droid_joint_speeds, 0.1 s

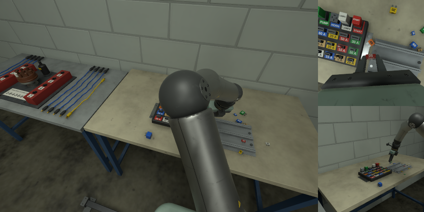R joints -52 42 -65 112 67 47 113, 573 48 112, 31 10 -94, 32 -95 0, 28. Torso joints 519. Base. Camera 10 173 688, 67 20 -71, 28 -96 0

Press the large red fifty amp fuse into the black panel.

[-0.54, 0.04, 0.29, 0.19, 1.34, -1.15, 0.01, 0.99, 0.006, 0.000, 0.000, 0.00]
